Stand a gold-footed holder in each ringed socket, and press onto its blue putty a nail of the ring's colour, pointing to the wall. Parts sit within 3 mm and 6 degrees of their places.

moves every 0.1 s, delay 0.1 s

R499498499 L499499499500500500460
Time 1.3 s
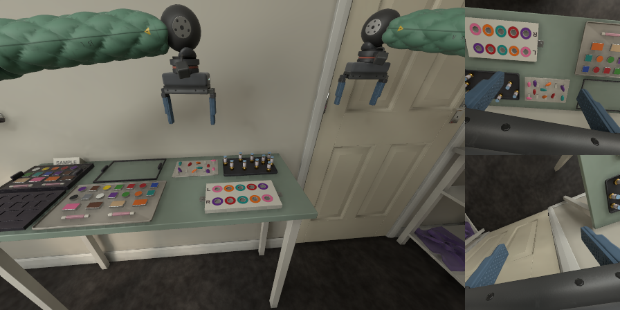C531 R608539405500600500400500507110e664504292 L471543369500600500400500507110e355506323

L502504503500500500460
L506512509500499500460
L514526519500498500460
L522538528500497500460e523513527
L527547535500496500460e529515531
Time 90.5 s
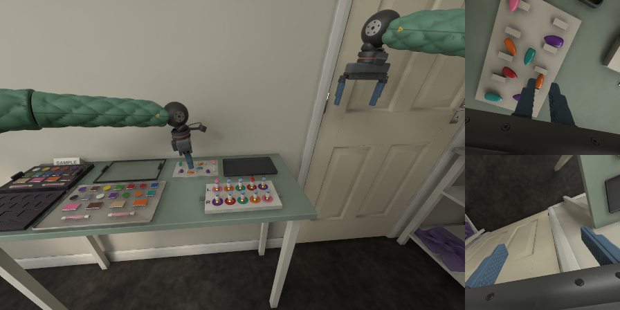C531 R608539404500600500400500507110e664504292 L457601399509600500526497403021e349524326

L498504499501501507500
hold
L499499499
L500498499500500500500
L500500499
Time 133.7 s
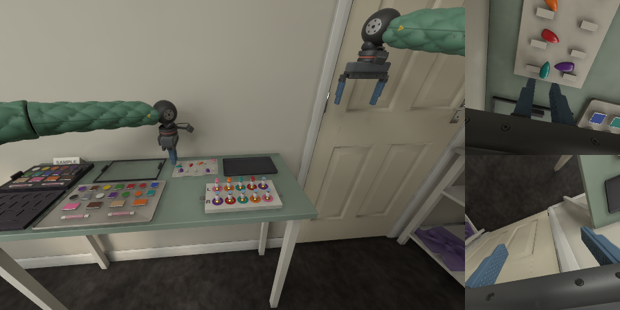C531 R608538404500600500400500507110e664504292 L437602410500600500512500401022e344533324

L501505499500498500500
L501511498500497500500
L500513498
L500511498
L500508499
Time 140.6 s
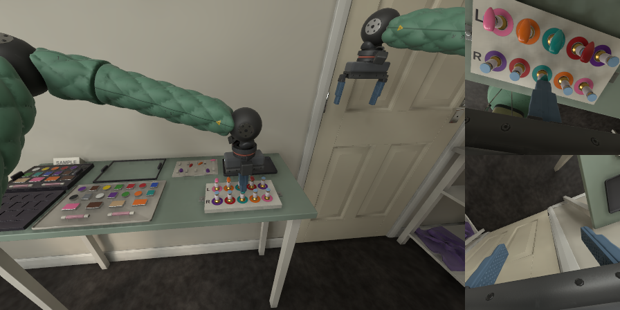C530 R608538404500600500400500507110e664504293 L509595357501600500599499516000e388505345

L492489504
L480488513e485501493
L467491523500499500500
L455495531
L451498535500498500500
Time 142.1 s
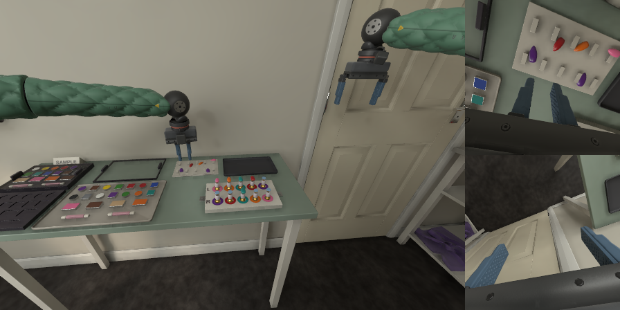C531 R608538404500600500400500507110e664504292 L451592400500600500597500523026e350518324

L494523504
L498518500
L500510499
L500503499500500500500
hold
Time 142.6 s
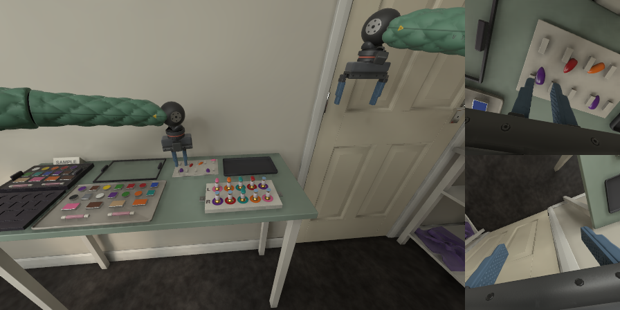C531 R608538404500600500400500507110e664504292 L446602403500600500597500524026e349523325

hold
L500499499500500500474
hold
hold
hold
hold
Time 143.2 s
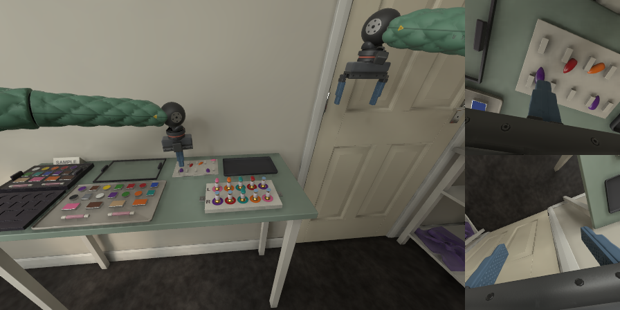C531 R608538404500600500400500507110e664504292 L447602403500600500597500524000e349523325

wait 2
L500502499
L500506499
L500510499
L500510499
L500508499
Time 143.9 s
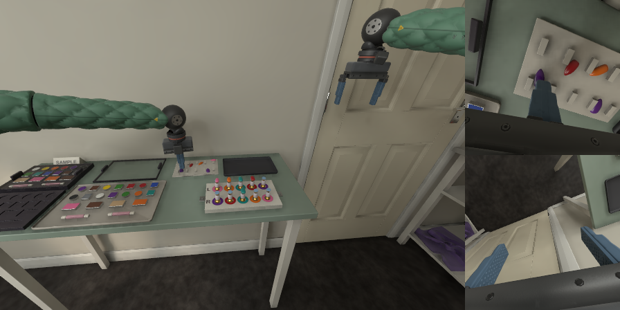C531 R608538404500600500400500507110e664504292 L447605403500600500597500524000e349524326

L500504499
L499501501
L499500503
L499500505
L499500506
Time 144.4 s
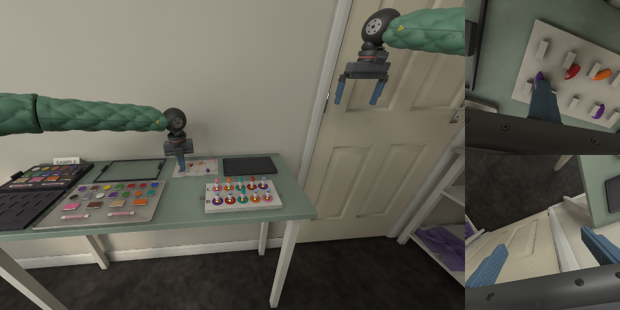C531 R608538404500600500400500507110e664504292 L447607404500600500597500524000e349525327

L499500505e508499507
L499499504e507499506
L499496502
L499493501500500500523
L498488501501498500500
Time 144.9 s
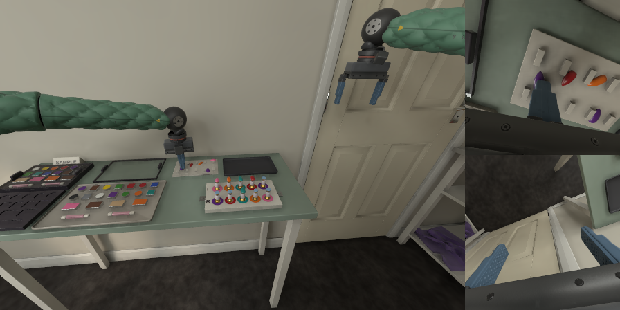C531 R608538404500600500400500507110e664504292 L446606406500600500597500524000e351524327

L496485501501495500500
L495487502500494500500
L495492502500494500500
hold
hold
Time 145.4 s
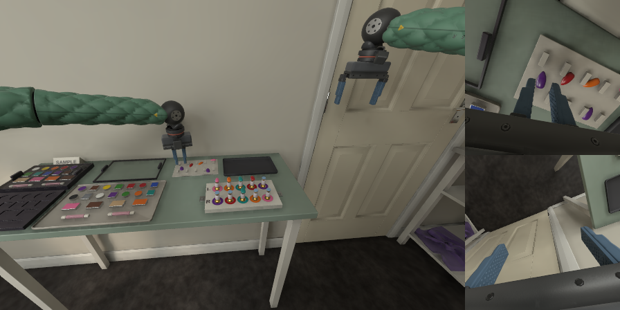C531 R608538404500600500400500507110e664504292 L444602408500600500595500532023e350522326

hold
hold
L499504499
L499511499
L499514499
L500512499
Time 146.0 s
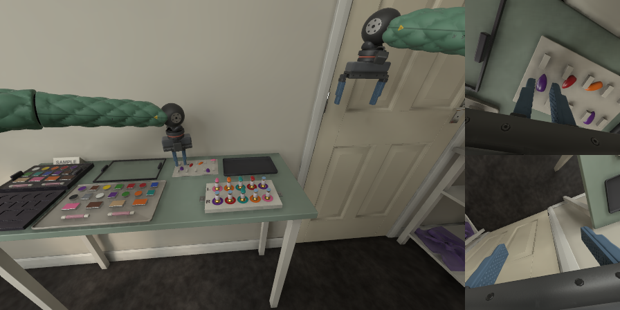C531 R608538404500600500400500507110e664504292 L444605408500600500595500532023e350523326

L500507499
L500503499
hold
hold
L500499499500501500495
hold
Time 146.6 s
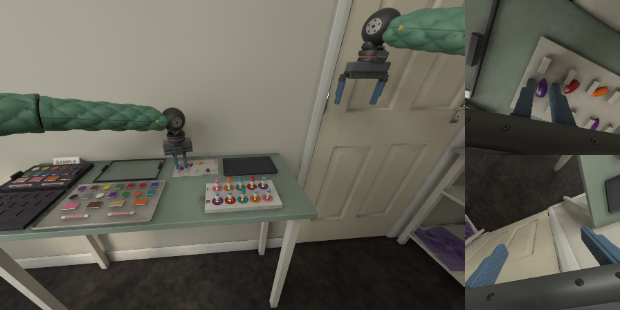C531 R608538404500600500400500507110e664504292 L444608408500600500595500532023e350525327

L500499499500500500500
L499498499500500500495
hold
L499499499500500500495
L500499499
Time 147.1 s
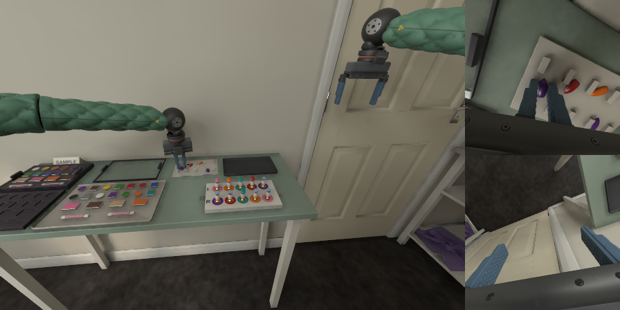C531 R608538404500600500400500507110e664504292 L444608408500600500595500532015e350525327

hold
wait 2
L500489499
L503478497e506492503
L514464493e511484504
L528458488500501500500e517481508
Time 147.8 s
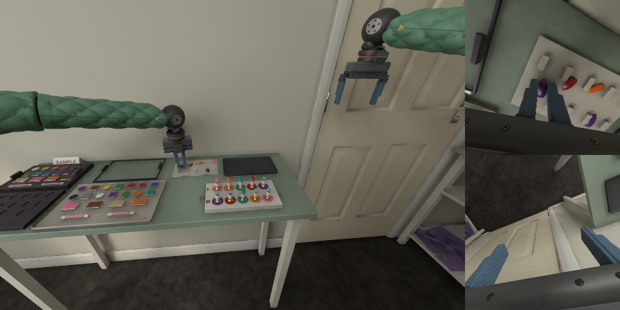C531 R608538404500600500400500507110e664504292 L445604407500600500595500532015e350523326

L543466483500503500500e525483515
L553479479500504500500e531486521
L557492477500504500500e535490524
L557497477500505500500e537492525
L558499476500506499500e541494526
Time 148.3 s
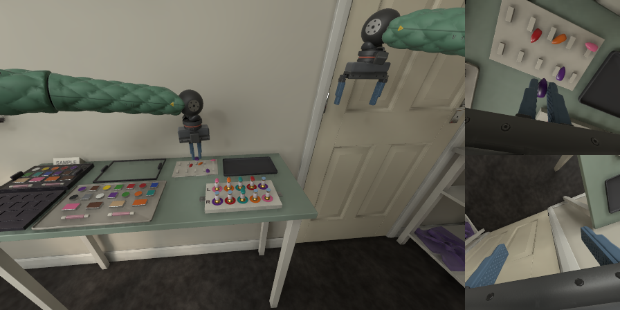C531 R608539404500600500400500507110e664504292 L467591399500600500596500527015e361514332

L557498476500507499500e541495525
L557499476500507499500e544497525
L557499477500507500500e546497524
L558499476500506500500e549497523
L556498477500505499500e549498521
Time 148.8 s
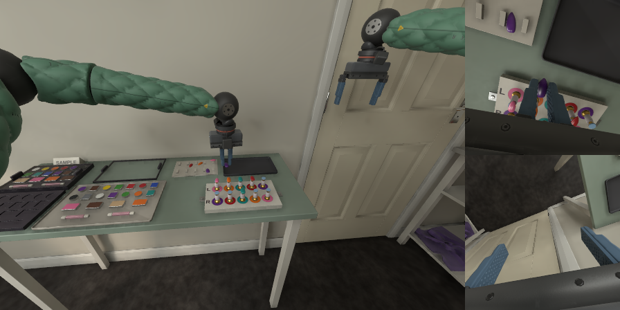C531 R608538404500600500400500507110e664504292 L498591387500600500599500515015e382509343

L556499477500504499500e550499520
L553500478500503499500e550500518
L541504482500502500500
L526506489
L512505494500501499500
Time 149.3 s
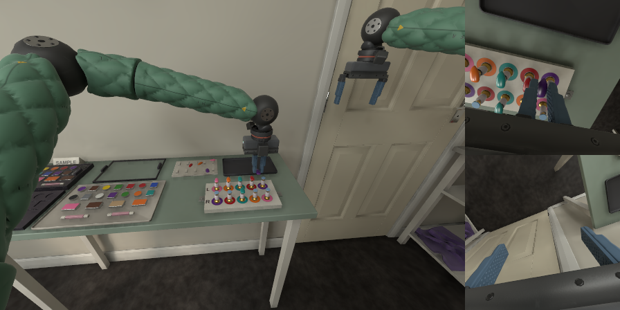C531 R607538404500600500400500507110e663504292 L524592376499600500600501509015e404506351

L503501497
hold
hold
L499502499
L500506500
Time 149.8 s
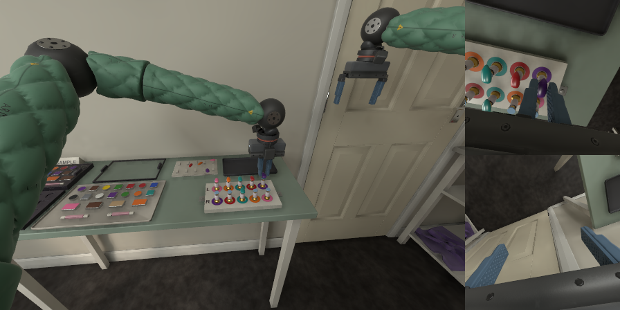C531 R607538404500600500400500507110e663504292 L528593375500600500600500508015e407506352

L499506500
L499503499500500500510
L498500499500500500509
hold
hold
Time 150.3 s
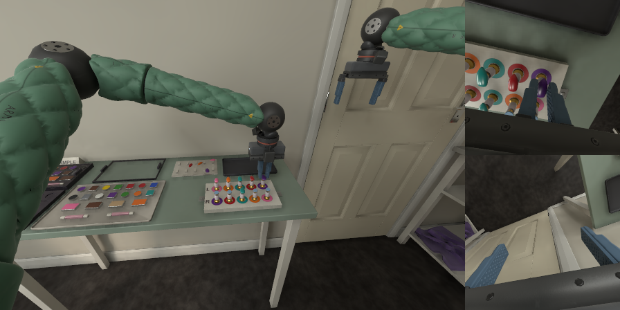C531 R607538404500600500400500507110e663504292 L528596375500600500600500508023e407508353

L500498499
L500495499
L499491499
L499491497
L499494494
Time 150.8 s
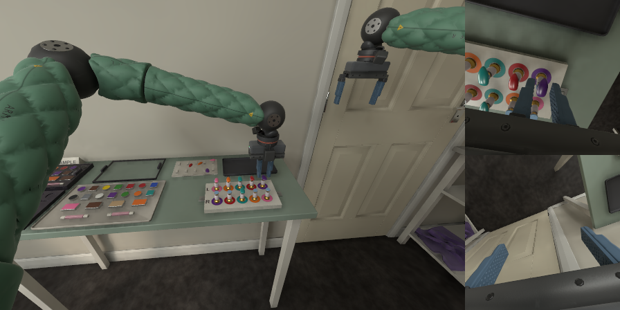C531 R607538404500600500400500507110e663504292 L528594375500600500600500508024e407507353

hold
hold
hold
hold
L499502499
L499506499500499500500
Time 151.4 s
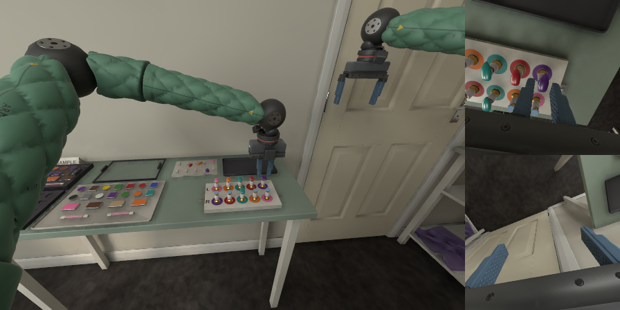C531 R607538404500600500400500507110e663504292 L528593374500600500600500508024e407507352

L499506499
L499502499
L499500499
L499499499500500500497
hold
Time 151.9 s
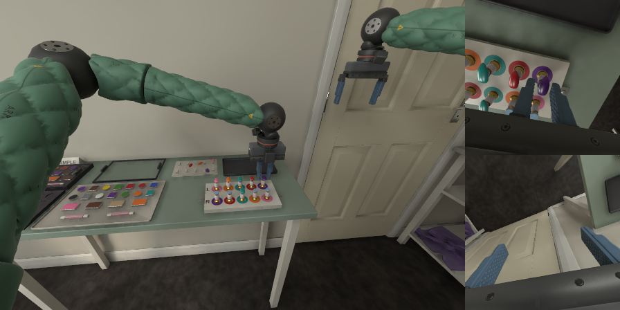C531 R607538404500600500400500507110e663504292 L528596374500600500600500509024e407508353

L499498499500500500497
hold
L499498499500500500497
hold
L499499499501500499497
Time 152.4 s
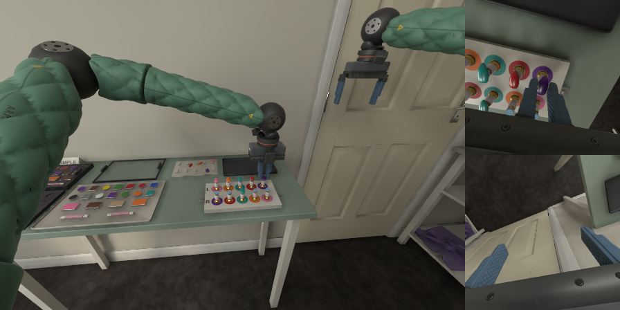C531 R607538404500600500400500507110e663504292 L528596374500600500600500509016e407508353

hold
L499499499500500500508
hold
hold
hold
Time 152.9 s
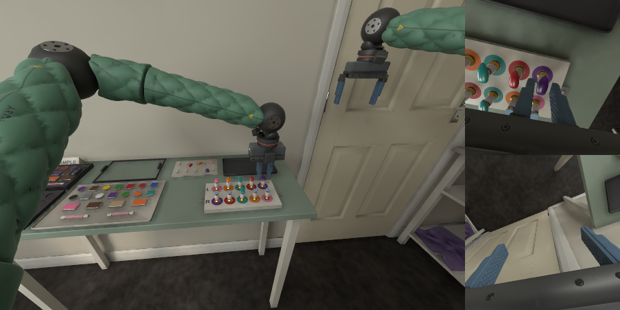C531 R607538404500600500400500507110e663504292 L528596374500600500600500509023e407508353

L499497499
L499493499
L499490499
L499492499
hold
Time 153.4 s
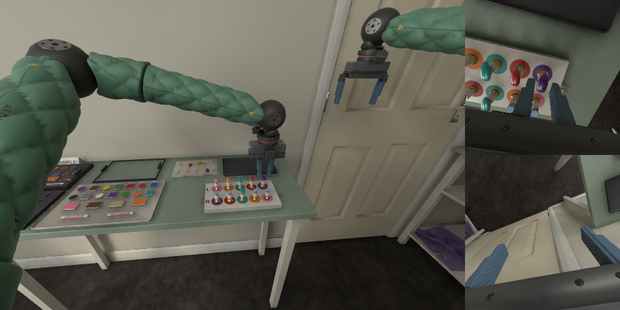C531 R607538404500600500400500507110e663504292 L528594374500600500600500509023e407507353

hold
hold
hold
L499498499500500500477
hold
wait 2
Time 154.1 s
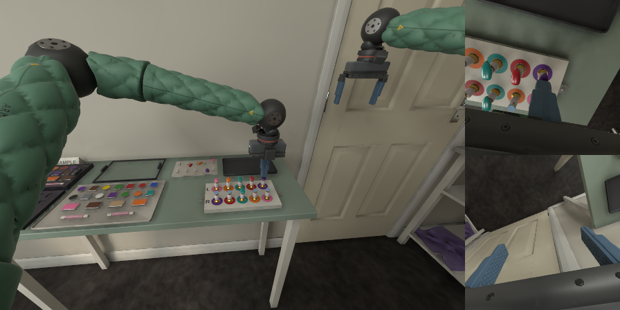C531 R607538404500600500400500507110e663504292 L528593374500600500600500509000e407507352

L499500499
L499503499
L499505499
L499505499
L499504499
hold
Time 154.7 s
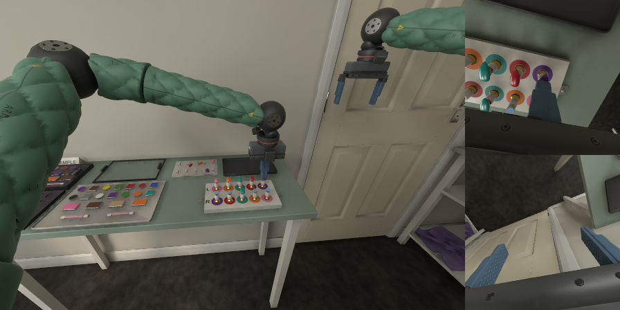C531 R607538404500600500400500507110e663504292 L528595374500600500600500509000e407507353

hold
L496495501500500500526
L490488505e494498498
L473487513500499500500e480499494
L456491521500497500500
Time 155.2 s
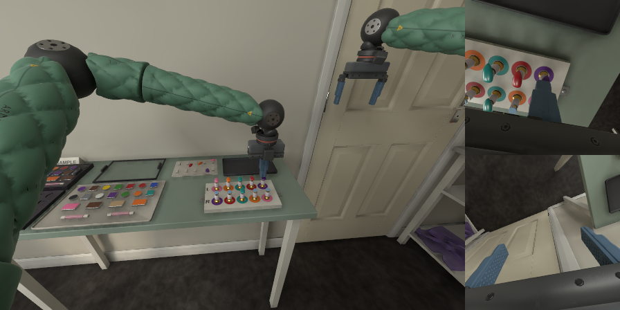C531 R607539404500600500400500507110e663504292 L526593375500600500600500509000e406507352

L444496528500496499500
L440498531500496500500
L438499532500495500500e459512487
L438499532501495500500e462511486
L439498531501495500500e464512486
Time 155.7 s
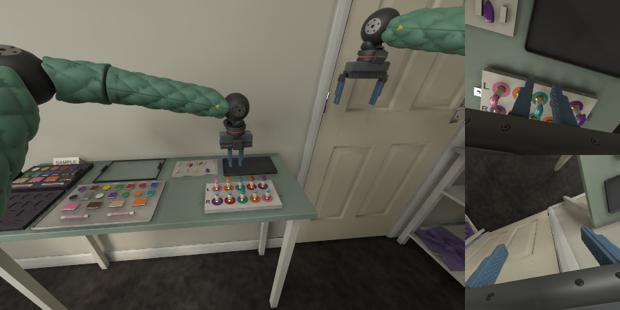C531 R607538404500600500400500507110e664504292 L500592389500600499599500515026e384510345

L443501529500496501500e469514488
L459509521e482515495
L474520513e491516501
L489523505
L496521501
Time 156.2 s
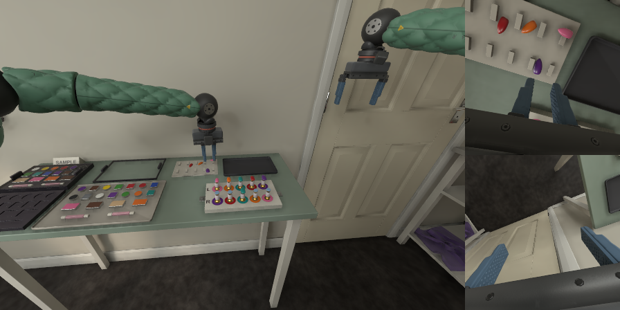C531 R608538404500600500400500507110e664504292 L476596402500600499598500521026e369515339

L500513499
hold
hold
hold
L499499499501499499474
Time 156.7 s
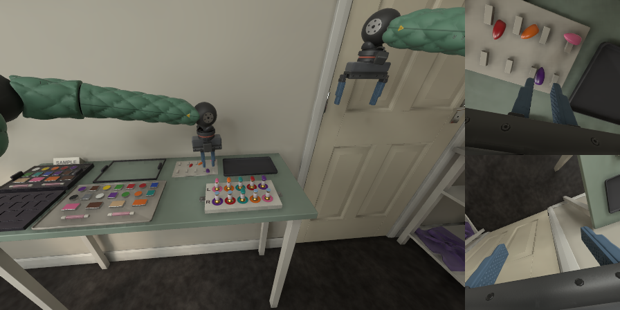C531 R608538404500600500400500507110e664504292 L475602402500600500598500521026e369518340

hold
L499498499500500500500
L499498499
L499499499
L499503499
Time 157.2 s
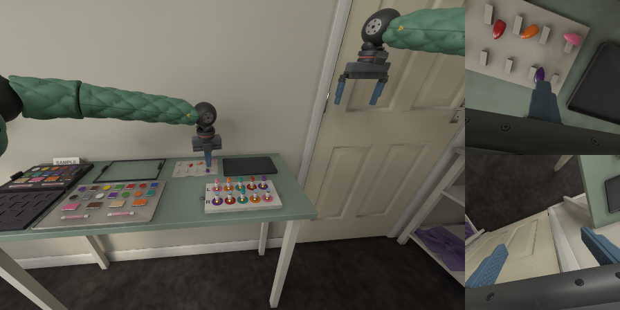C531 R608539404500600500400500507110e664504292 L475602402500600500598500521000e368518339

L499507498
L499510498
L499510499
L500508499
L500504499
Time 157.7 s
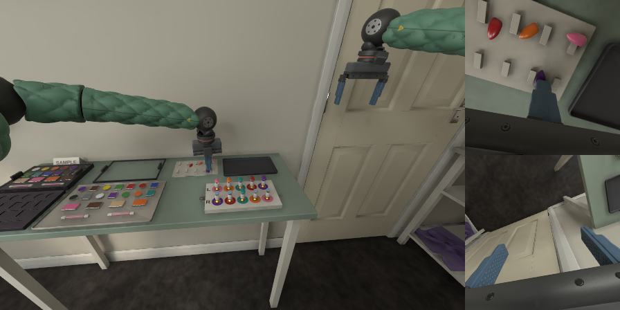C531 R608539404500600500400500507110e664504292 L475606402500600500598500521000e368520340

L499501498
L499500496
L500500494
L500500492
L500499492
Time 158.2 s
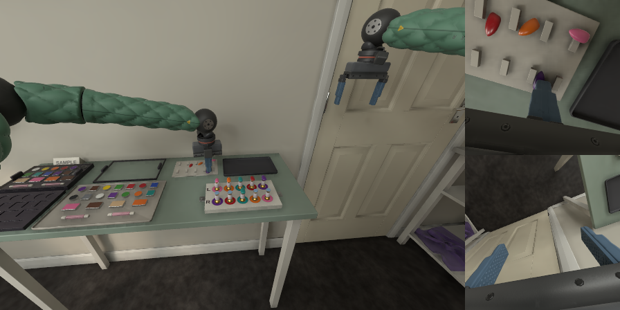C531 R608538404500600500400500507110e664504292 L475607401500600500598500521000e368521340

L500500492
L500500493
L500499494
L499496496
L499492498500500500523
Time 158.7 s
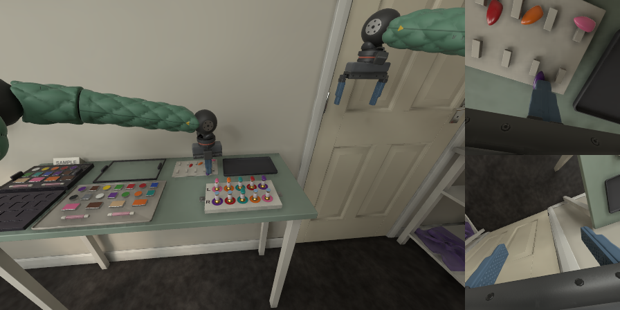C531 R608539404500600500400500507110e664504292 L476607398500600500598500521000e367520340

L498488499500499500500e504496501
L497487498
L496489497500499500500
L496492498500499500500
L498495499
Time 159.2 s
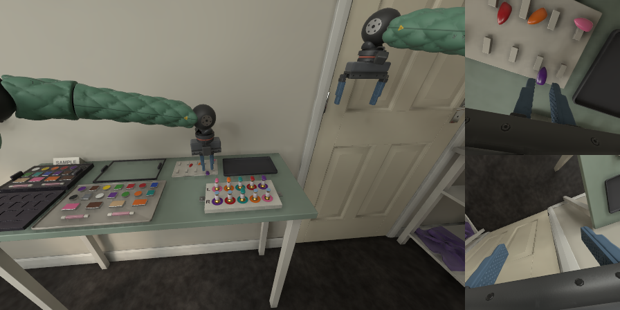C531 R608538404500600500400500507110e664504292 L475602397500600500597500522023e366518338

hold
hold
L499499499
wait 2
L498499499
hold
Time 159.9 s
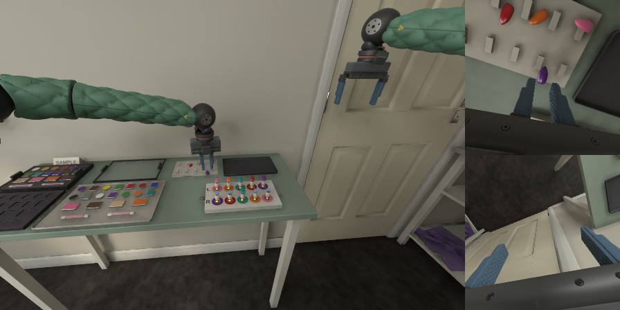C531 R608538404500600500400500507110e664504292 L474602397500600500597500523023e366517338

hold
hold
L499505498
L499511498
L499514498
L499512499
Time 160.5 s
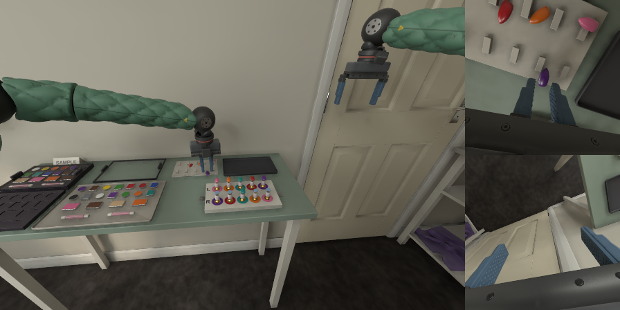C531 R608538404500600500400500507110e664504292 L474605397500600500597500523023e366519338

L499508499
hold
hold
L499499499500500499495
hold
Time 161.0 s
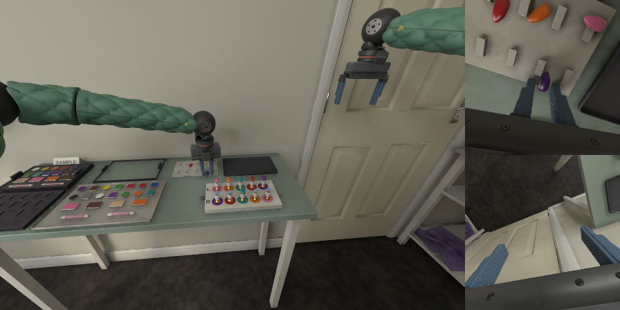C531 R608538404500600500400500507110e664504292 L474608397500600500597500523023e366520339

hold
L500499499500500500495
hold
L499499499500500500495
hold
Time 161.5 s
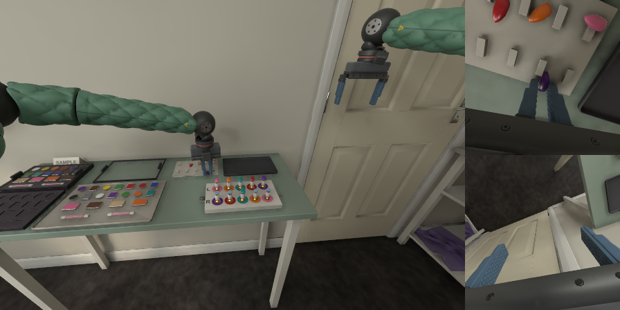C531 R608538404500600500400500507110e664504292 L474608397500600500597500523015e366521339

hold
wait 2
L500487498
L501474494e503490498
L506460478501501500500e501481493
L511456460500502500500e500479491
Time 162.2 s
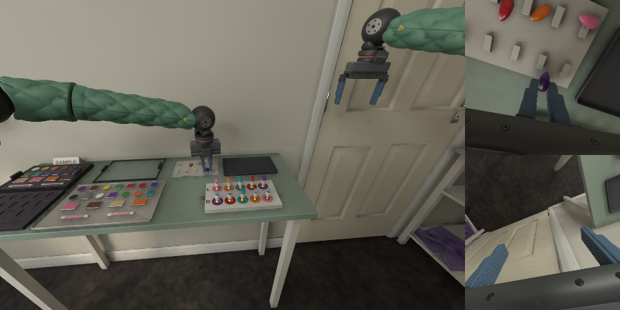C531 R608538404500600500400500507110e664504292 L475602395500600500597500523015e366518337

L516467444500504500500e501483493
L519484436499505500500e502490497
L520496434499506500500e505492500
L519500437499505500500e508492502
L515504449
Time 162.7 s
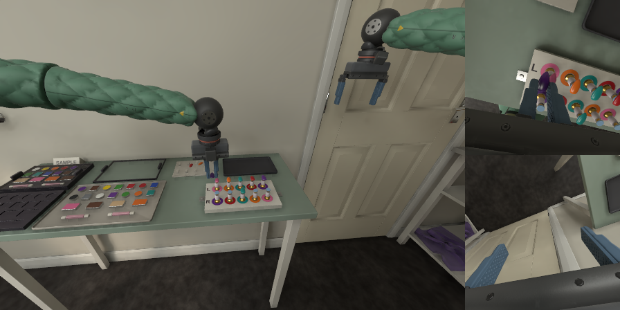C531 R608538404500600500400500507110e664504292 L484591366500600500599500515015e365509333

L510507464500502500500
L504506481
L501503493
hold
hold
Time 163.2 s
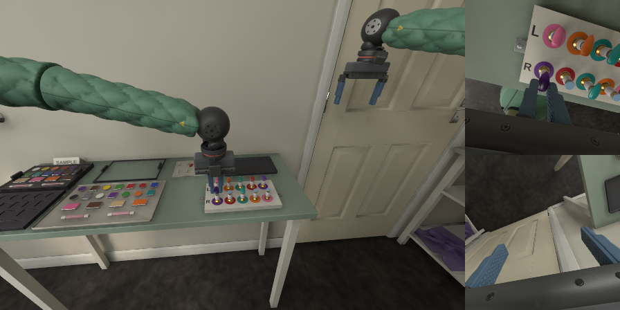C531 R608538405500600500400500507110e664504293 L488594353500600500599500512015e367507334

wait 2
L499502499
L499506499
L499506499
L500503499500500500510
L500500499500500500508
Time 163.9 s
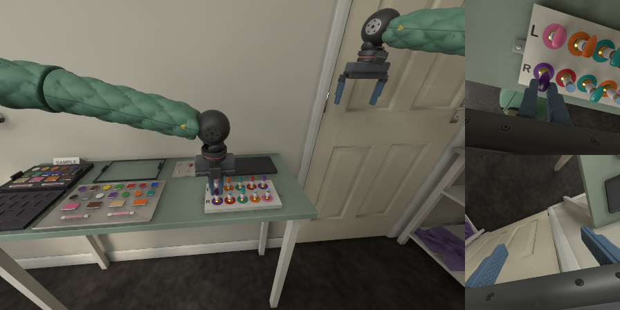C531 R608538404500600500400500507110e664504292 L488596353500600500599500513015e368508334

hold
hold
L499498499
L499495499
L499491500
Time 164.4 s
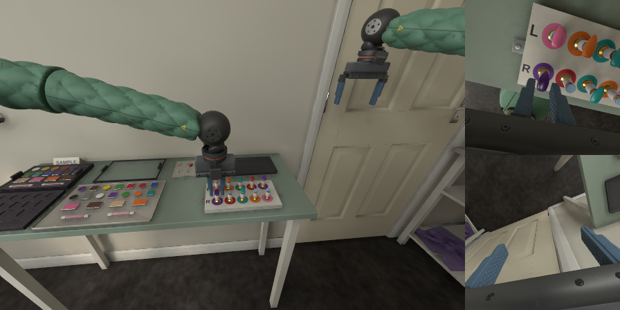C531 R608538404500600500400500507110e664504292 L488596353500600500599500513023e368508335

L498492502
L498495504
hold
hold
hold
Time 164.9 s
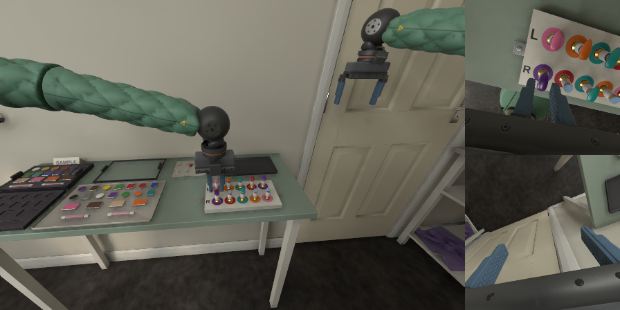C531 R608538404500600500400500507110e664504292 L488594355500600500599500513023e367507334

hold
L499498499500500500477
hold
hold
hold
L500500499
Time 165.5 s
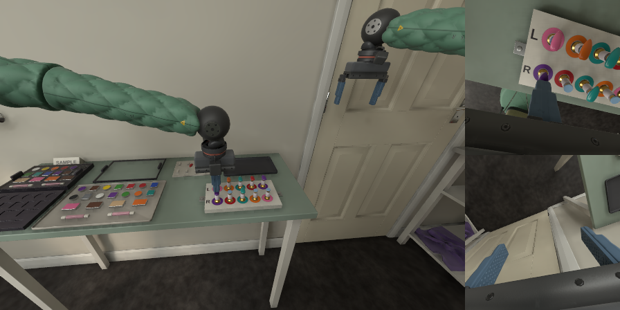C531 R608538404500600500400500507110e664504292 L488593355500600500599500513000e367507334

L500503499
L499505499
L499505499
L499504499
hold
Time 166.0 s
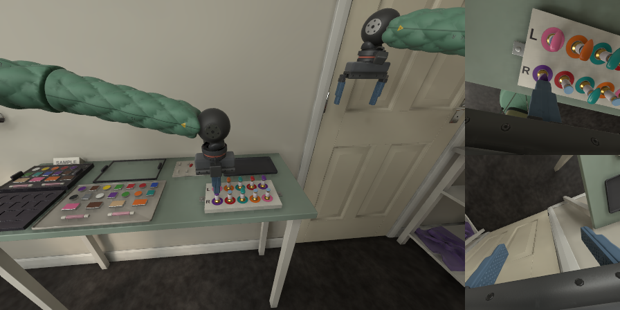C530 R608538404500600500400500507110e664504293 L488595355500600500599500512000e367508335

hold
L498496502500502499500
L495489506500506499500e497500498
L488488519500517500500
L482491532500528500500
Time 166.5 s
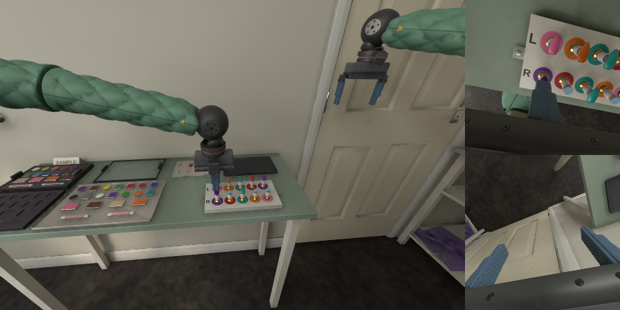C531 R608539405500600500400500507110e664504292 L487593357500600500600500506000e366508334

L476496543500537500500
L473498550500543500500e487523501
L472499551500544500500e491521502
L472499552501545500500e493521503
L472498552501545500500e496520505
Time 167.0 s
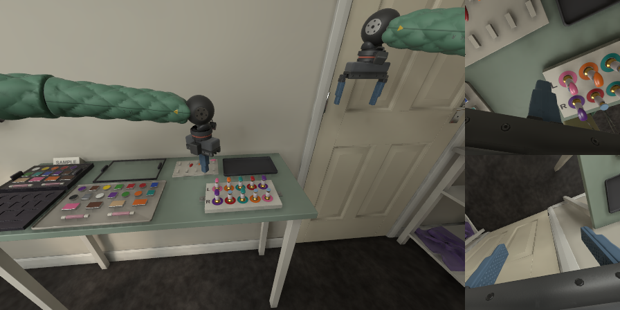C531 R608538404500600500400500507110e664504292 L474591381500600499580499441000e359517332

L472499552501546500500e499519507
L473500549501543500500e502517508
L476503543500538500500e504516509
L483511531500528500500
L491522516501515500500
